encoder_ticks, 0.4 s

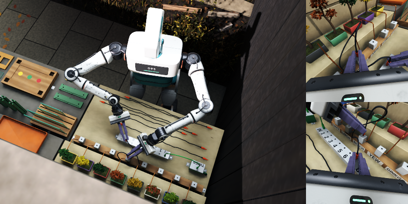R joints 81 54 -100 126 22 -49 73, 534 -104 69, 74 38 -56, 46 -89 1, 11. L joints 89 24 -100 80 84 -24 8, 649 -55 102, 50 -66 -56, -80 -60 0, 11. Torso joints 302. Base. Camera 990 117 1793, -39 -5 -92, -15 99 2
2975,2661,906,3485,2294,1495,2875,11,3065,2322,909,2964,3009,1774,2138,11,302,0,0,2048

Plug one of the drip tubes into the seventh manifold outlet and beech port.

2951,2657,902,3472,2271,1504,2881,0,3046,2317,905,2951,3006,1783,2128,0,302,0,0,2048
